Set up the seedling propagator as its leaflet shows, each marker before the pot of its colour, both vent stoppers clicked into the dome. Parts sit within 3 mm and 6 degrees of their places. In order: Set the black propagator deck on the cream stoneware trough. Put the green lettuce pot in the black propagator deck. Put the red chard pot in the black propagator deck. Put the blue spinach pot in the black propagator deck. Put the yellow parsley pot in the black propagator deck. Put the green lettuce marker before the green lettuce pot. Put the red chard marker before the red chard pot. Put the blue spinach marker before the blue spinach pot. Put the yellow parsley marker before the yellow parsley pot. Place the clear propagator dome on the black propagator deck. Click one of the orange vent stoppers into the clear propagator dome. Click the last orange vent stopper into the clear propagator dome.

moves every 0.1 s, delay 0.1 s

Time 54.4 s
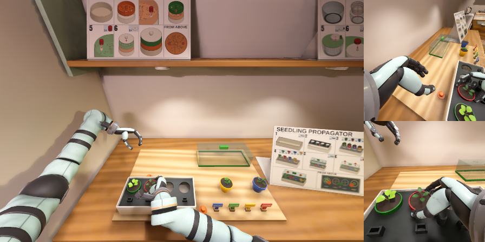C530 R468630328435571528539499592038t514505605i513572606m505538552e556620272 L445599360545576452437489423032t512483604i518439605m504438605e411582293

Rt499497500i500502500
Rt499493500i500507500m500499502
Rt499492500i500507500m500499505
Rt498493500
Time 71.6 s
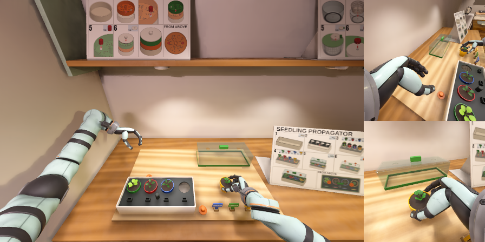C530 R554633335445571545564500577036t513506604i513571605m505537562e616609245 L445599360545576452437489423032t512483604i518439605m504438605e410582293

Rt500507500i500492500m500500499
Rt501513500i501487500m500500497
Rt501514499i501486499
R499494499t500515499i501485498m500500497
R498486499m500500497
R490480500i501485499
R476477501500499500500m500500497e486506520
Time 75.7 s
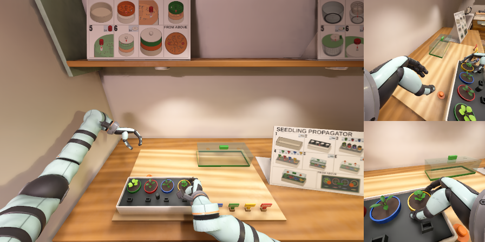C530 R506630328442571540557500582043t514501605i513576606m505538553e583622264 L445599360545576452437489423032t512483604i518439605m504438605e410582293

Rt499497500m500500505
R500497499i500500499m500500505
R502490498i500498500
R505481498t500501500m500499503
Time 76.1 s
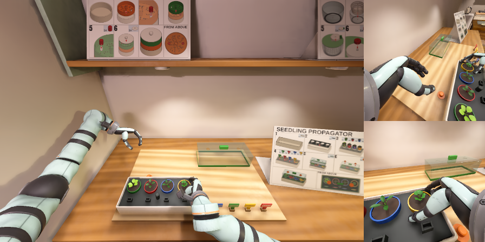C530 R506629328442571540557500582051t513496605i513582605m505537560e583622264 L445599360545576452437489423032t512483604i518439605m504438605e410582293

R516476500500497499500e512493505
R529475502500494499500t500501500m500500501e531485506
R540483505500491499500i500499500e549476502
R548492507500489499500e560467495
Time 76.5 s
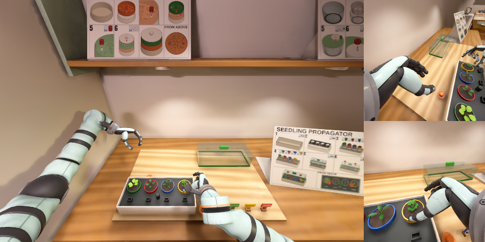C530 R515620329440571536551500586049t513498605i513581605m505536562e596616265 L445599360545576452437490423032t512483604i518439605m504438605e411582293

R551496507499488499500
R550497504499487498500
R548497495500486498500
R545496485500486499500
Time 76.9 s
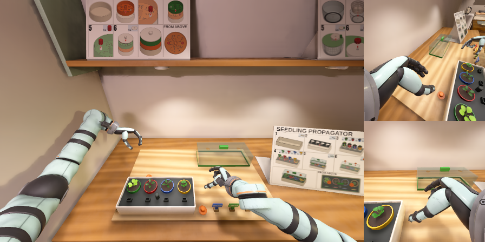C530 R536619331436573523534499594048t513498605i513580605m505537562e621597257 L445599360545576452437489423032t512483604i518439605m504438605e410582293

R539496473499487499500e540446466
R534498466499487499500e532443465
R531503466499487499500e523445468
R529507471500488499500e514449476
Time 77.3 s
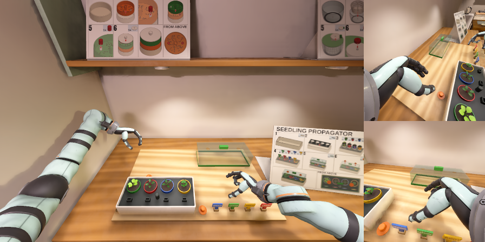C530 R553618319434575510514499599048t513498605i513580605m505537562e636573242 L445599360545576453437489423032t512483604i518439605m504438605e410582293

R523510481499491499500
R517510490499494499500
R509506496
hold
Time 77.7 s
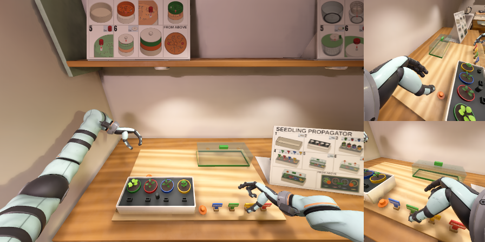C530 R563622312435576502502499600048t513498605i513580605m505537562e637561238 L445599360545576452437489423032t512483604i518439605m504438605e410582294

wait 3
R499499498
hold
R499499498
hold
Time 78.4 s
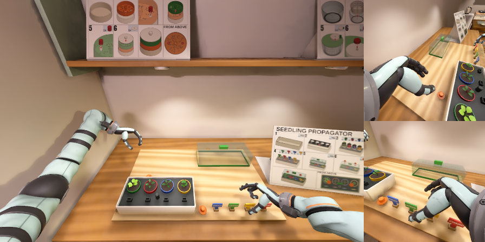C530 R563623312435576501502500600048t513498605i513580605m505537562e638561238 L445599360545576452437489423032t512483604i518439605m504438605e410582293

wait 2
Rt500499500i501502501m500500504
Rt500497499i502504500m499501517
Rt500494499i504506499m498519535
Rt500493499i504506499m498546538
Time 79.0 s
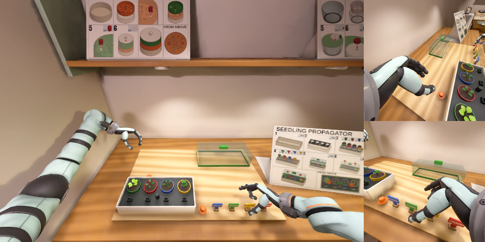C530 R563623312435576501502500600054t513495604i515584605m504538581e638561238 L445599360545576452437489423032t512483604i518439605m504438605e410582293

Ri503505499m499546525
Rm500535508
Rm500517500
hold
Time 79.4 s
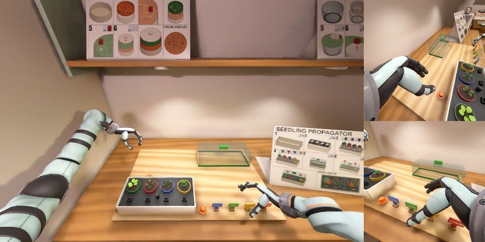C530 R563623312435576501502500600081t513490603i517589604m503586606e638561238 L445599360545576452437489423032t512483604i518439605m504438605e410582293

R498499499t500506501i500497501m500497499
R494505499t500512501i500492501m500489500
R490512500t500515501i500489501m500488500
R487517501500501500500t500512500i500488500m500488500
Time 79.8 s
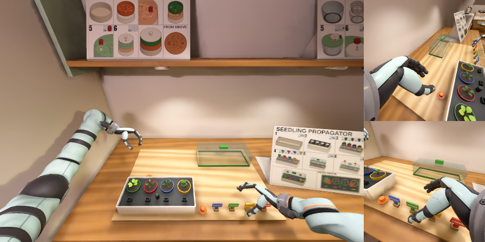C530 R561626312435576501502500600067t513500605i517581606m503579605e637567239 L445599360545576453437489423032t512483604i518439605m504438605e410582293

R485519501t500511500i500489500m500488500
R486517500500501500500t500512500i500489500m500488500
R488512499t500513500i500488500m500488500
R493506499t500512500i500489500m500488500
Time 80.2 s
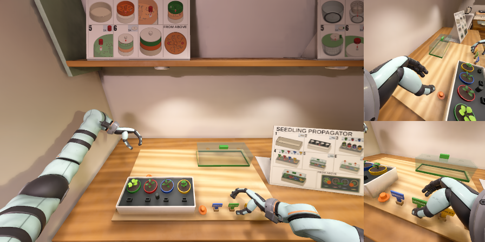C530 R555634313435576502503500600039t513514605i517567606m503565605e634581239 L445599360545576452437489423032t512483604i518439605m504438605e410582293

Rt500503500i500489500m500495500
Rt500503500i500494500m500495500
Ri500498500m500499500
Rt500507498i500497499m500496499
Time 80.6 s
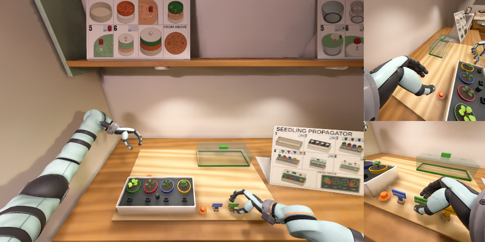C530 R554634313435576502503500600025t513520605i517558606m503558605e634582239 L445599360545576453437489423032t512483604i518439605m504438605e410582293

Rt500501500i500498500m500499500
Rt500504499i500496499m500498499
Rt500502500i500496500m500496500
Rt500503500i500496500m500495500
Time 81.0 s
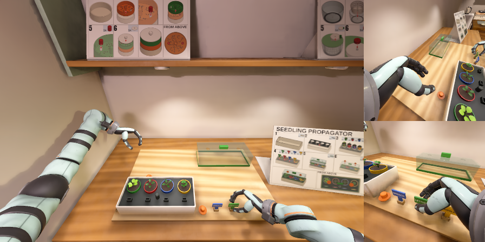C530 R554634313435576502503500600017t513524604i517553605m503554605e634582239 L445599360545576452437489423032t512483604i518439605m504438605e410582293

Rt500503501i500497501
Ri500496500m500495500
Rt500504500i500495500m500495500
Rt500505500i500494500m500495500
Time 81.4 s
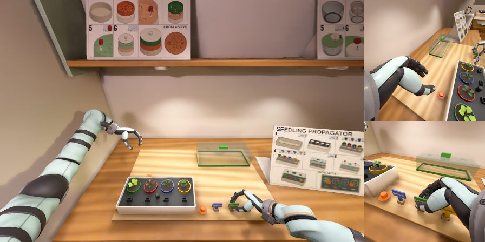C530 R554634313435576502503500600010t513527605i517549605m503549605e634582239 L445599360545576452437489423032t512483604i518439605m504438605e410582293

Rt500506500i500495500m500495500
Rt500505500i500494500m500495500
Rt500505500m500495500
Rt500504498i500497498m500499499
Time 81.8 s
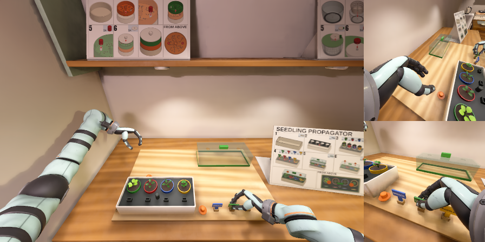C530 R554634313435576502503500600001t513531605i517545606m503545606e634582239 L445599360545576453437489423032t512483604i518439605m504438605e410582293

Rt500508496i500495497m500499498
Rt501513495i500494497m501497498
Ri500496497
R500494499
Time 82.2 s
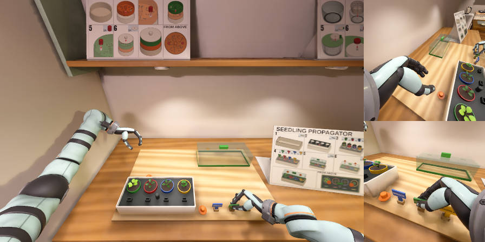C530 R554634313435576502503500600000t513531604i518543606m504545605e634582239 L445599360545576452437489423032t512483604i518439605m504438605e410582293

R500486499t502512496m500497498
R498479499t501510496i499494497
R496475499
R493469499
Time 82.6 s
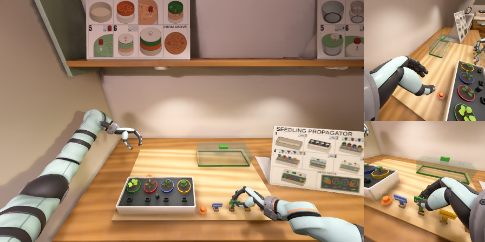C530 R554626313435576502503500600000t513533604i518545605m504545605e635577240 L445599360545576452437489423032t512483604i518439605m504438605e410582293

R488461500
R483460507
R478465519
R474476529
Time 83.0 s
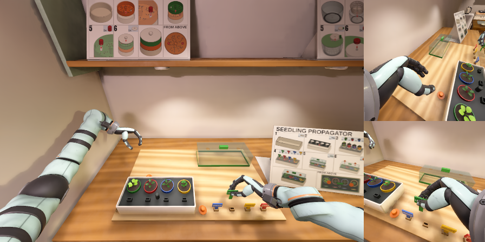C530 R546610317435576502503500600000t513533604i518545605m504545605e634572249 L445599360545576453437489423032t512483604i518439605m504438605e410582294

R472488536
R467495533
R460498523501499500500
R454499510
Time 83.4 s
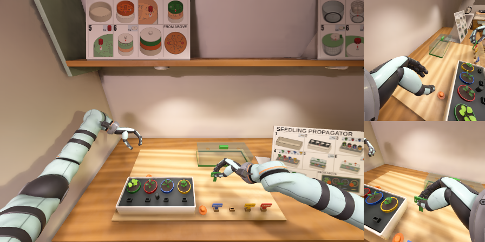C530 R529608331435576501502500600000t513533604i518545605m504545605e623583268 L445599360545576452437489423032t512483604i518439605m504438605e410582293

R451499497
R451498489
R451498487
R451499487e459516525
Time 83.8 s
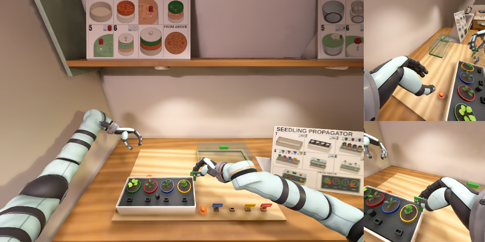C530 R510608328435576501502500600000t513533604i518545605m504545605e607593281 L445599360545576453437489423032t512483604i518439605m504438605e410582293

R452499487
R452498487
R452498487
R452498486
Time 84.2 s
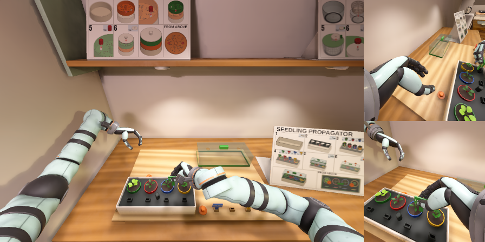C530 R488608322435576501502500600000t513533604i518545605m504545605e586599289 L445599360545576452437489423032t512483604i518439605m504438605e410582293

R453499486e453505511
R453499487e454502509
R453498487500499501500e453501505
R454501488t501509497i499492497m500496498e456500501
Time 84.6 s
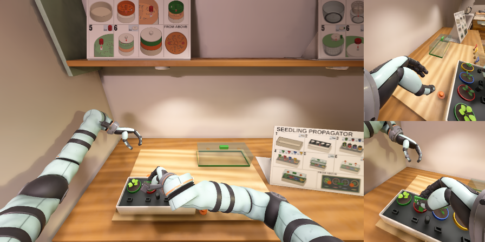C530 R466608316435576501501500600000t513533604i518545605m504545605e564600293 L445599360545576452437489423032t512483604i518439605m504438605e410582293

R458507491e460500498
R466511494e470500497
R478512497
R490508499
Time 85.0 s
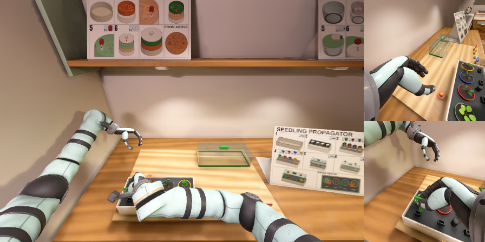C530 R450613314435576501501500600000t513533604i517545605m504545605e551601292 L446599360545576453437489423032t512483604i518439605m504438605e411582293

R498503500
hold
hold
hold
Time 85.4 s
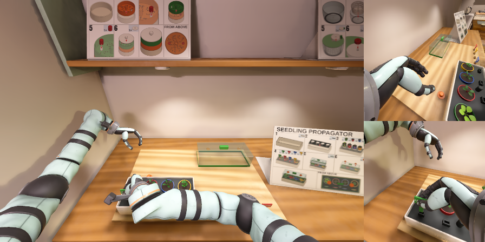C530 R449614314434576501501500600000t513533604i517545605m504545605e550601291 L446599360545576452437489423032t512483604i518439605m504438605e411582293

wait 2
R502499499
hold
R502498499
hold
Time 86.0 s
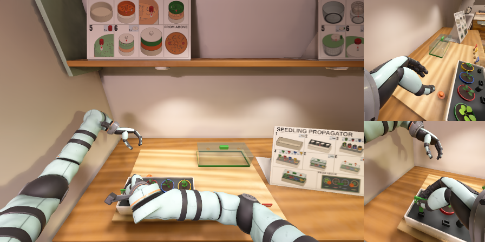C530 R450614314434575501501500600000t513533604i517545605m504545605e550601291 L446599360545576452437489423032t512483604i518439605m504438605e411582293

hold
R501501499503501500500
R501503498505501500500
R501504497505501500500
R501504498505501500500
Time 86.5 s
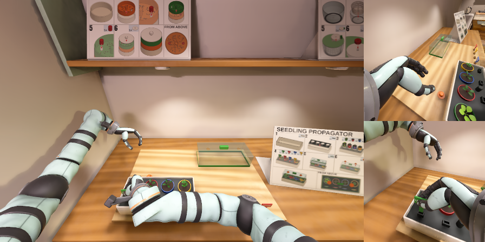C530 R450615314435575505502495600000t513533604i517545605m504545605e550602290 L446599360545576452437489423032t512483604i518439605m504438605e411582293

R501503498
R501504498
R501504499
R501503499
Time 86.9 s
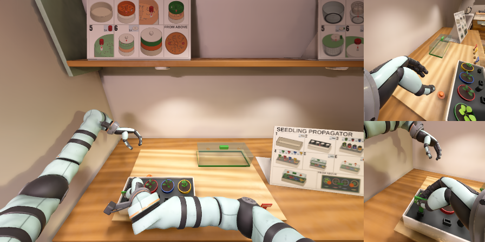C530 R450618314435575508503492600000t513533604i517545605m504545605e550603289 L446599360545576452437489423032t512483604i518439605m504438605e411582293

R501501499
hold
R501499499
hold
R501499499
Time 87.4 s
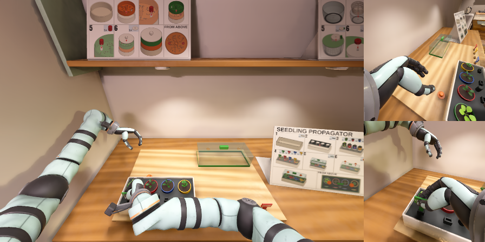C530 R450619314435575508503492600000t513533604i517545605m504545605e551604289 L446599360545576452437489423032t512483604i518439605m504438605e411582293

R501503499
R501506499
R501504499e501499501
Re501498502
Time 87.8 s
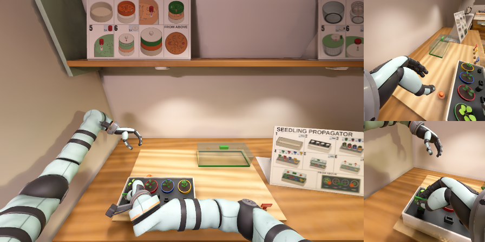C530 R449621314435575508503492600000t513533604i517545605m504545605e551604289 L446599360545576452437489423032t512483604i518439605m504438605e411582293

hold
hold
Rt500504499i500496499m500498499
Rt500501500i500499500m500499500
Rt500499500i500501500m500501500
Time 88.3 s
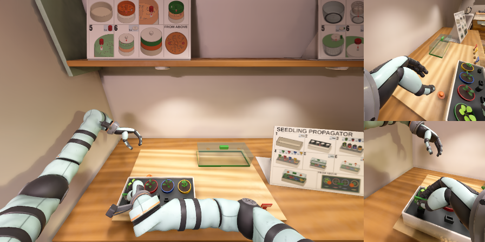C530 R449621314435575508503492600000t513532604i517545606m503545605e551604289 L446599360545576452437489423032t512483604i518439605m504438605e411582293

Rt500499500i500502500m500502500
Rt500498500i500502500m500503500
Rt500497500i500503500m500503500
Rt500491500i500510500m500509500
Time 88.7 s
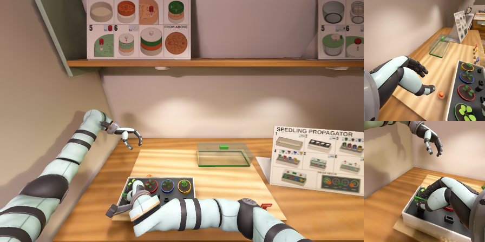C530 R449621314435575508503492600005t513530604i517547606m503547605e551604289 L446599360545576452437489423032t512483604i518439605m504438605e411582293

Rt500493500
Rm500507500
Rt500498500i501503500
hold
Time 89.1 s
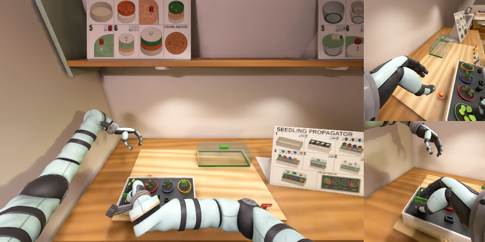C530 R449621314435575508503492600021t513523604i517556606m503556605e551604289 L446599360545576452437489423032t512483604i518439605m504438605e411582293

hold
R504493498
R508484498
R517478499e512496505
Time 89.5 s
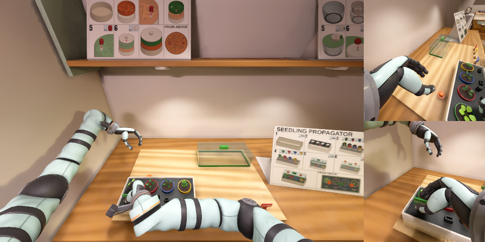C530 R451618314435575508503492600022t513523604i518557606m503557605e552604289 L446599360545576452437489423032t512483604i518439605m504438605e411582293

R530474499e524496506
R542479504e535497505
R549489510499500500500e546496503
R551497514e551494500
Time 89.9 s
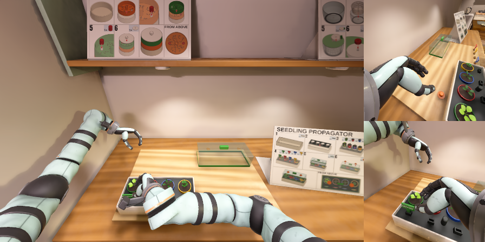C530 R465610315434575508503492600022t513522604i518557606m503557605e567602292 L446599360545576452437489423032t512483604i518439605m504438605e411582293

R551499515e553491496
R551499515499500500500e553488493
R552498515e552485490
R552499515e551483486
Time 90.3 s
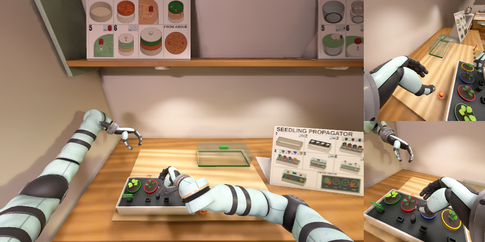C530 R487610323434575507503493600022t513522604i518557606m503557605e590597288 L445599360545576452437489423032t512483604i518439605m504438605e410583293

R551499516499500500500
R551499514
R552499512
R552499509499500499500
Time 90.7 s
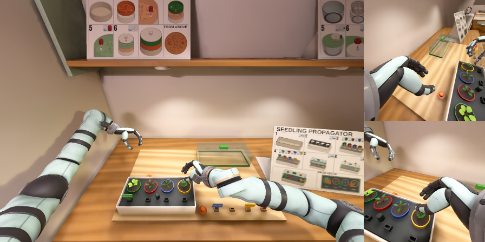C530 R510610330434575506503494600022t513522604i518557606m503557605e611588279 L445599360545576452437489423032t512483604i518439605m504438605e410582293

R553499505
R553498501499500500500e535467470
R552499497
R552499493499500500500
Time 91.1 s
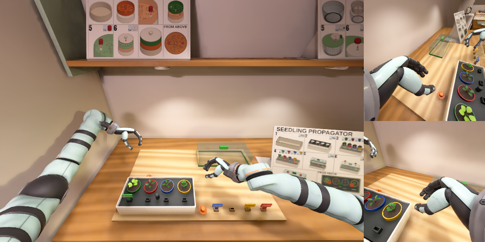C530 R534610332434575505503496600022t513522604i518557606m503557605e627575265 L445599360545576452437489423032t512483604i518439605m504438605e410582293

R552499489
R550499485499499500500
R548499481
R541499481499500500500
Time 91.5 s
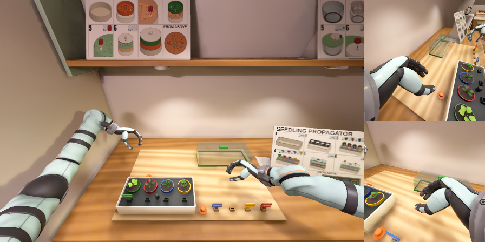C530 R557610327434575504502497600022t513522604i518557606m503557605e635556249 L445599360545576452437489423032t512483604i518439605m504438605e410582293

R529499485
R521499489
R520499490499499500500
R520499490
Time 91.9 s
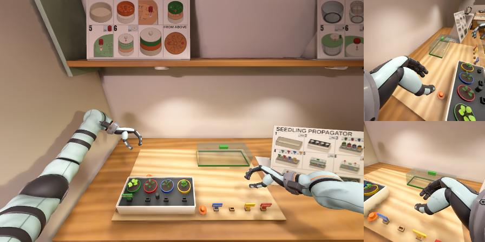C530 R570610321434575503502498600022t513522604i518557606m503557605e636543242 L445599360545576452437489423032t512483604i518439605m504438605e410582293

R518500490
R516501491499500500500
R516500492
R515500492
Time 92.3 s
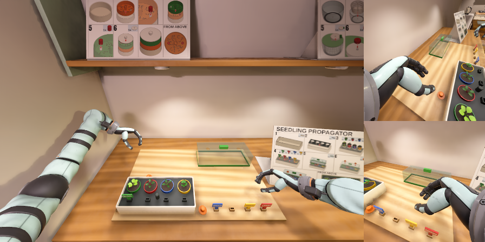C530 R579610318434575502502499600022t513522604i518557606m503557605e635541237 L445599360545576452437489423032t512483604i518439605m504438605e410582293

R514501491500499500500
R515501491
R523510490e505519482
R532521489e508534476
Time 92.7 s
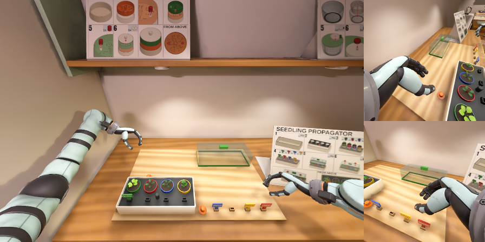C530 R586612315434576502501499600022t513522604i518557606m503557605e637544231 L445599360545576452437489423032t512483604i518439605m504438605e410582293

R528523491e506535481
R516520494499500500500e503527490
R507512498e501516497
Re500505501
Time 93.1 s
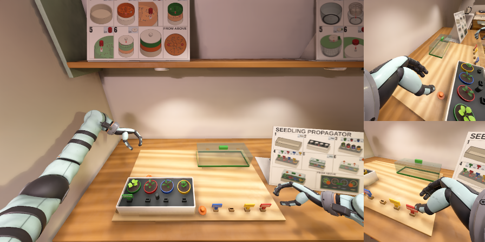C530 R596623313434575501501500600022t513522604i518557606m503557605e638557226 L445599360545576453437489423032t512483604i518439605m504438605e410583294

hold
hold
R499498498
hold
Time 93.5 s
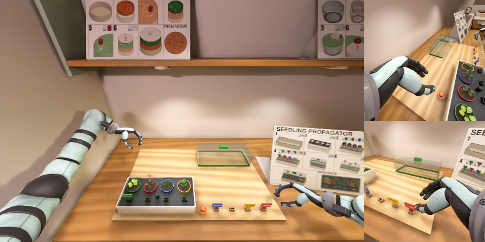C530 R596622313434575501501500600022t513522604i518557606m503557605e638556226 L445599360545576452437489423032t512483604i518439605m504438605e410582293

hold
R498498498
hold
hold
